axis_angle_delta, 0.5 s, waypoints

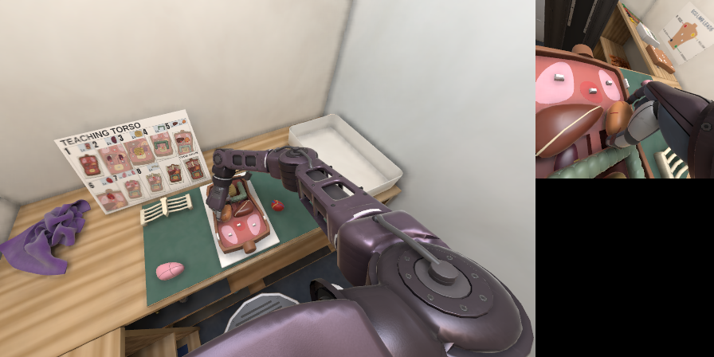R 471 -17 66, 0 0 -100, -71 70 0, 39, tips 13 3 105, 13 72 105, 5 37 56, -8 36 49, -18 34 45. Base. Camera 120 -32 676, 56 -24 -79, -40 -91 0

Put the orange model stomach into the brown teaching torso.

position: -0.1 0.0 -1.1; rotation: -0.19 0.79 0.59 0.4; gripper: 2.4; thumb: 0.0 0.6 0.0; index: 0.0 -0.5 0.0; middle: 0.0 0.0 0.0; ring: 0.0 0.0 0.0; little: 0.0 0.0 0.0
base: 0.0 0.0 0.0
